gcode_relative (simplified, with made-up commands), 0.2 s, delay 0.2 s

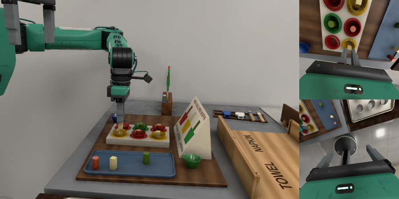R 444 -170 366, 0 0 -100, 0 -100 0, 110. L 546 142 94, 0 -1 -100, 12 -99 1, 14. Base. Camera 786 -683 386, -16 95 -25, 98 18 4

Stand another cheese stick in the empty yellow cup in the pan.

T2 G91 G1 X0.4 Y-0.2 Z-11.5 A0.0 B0.0 C0.0 S11.5
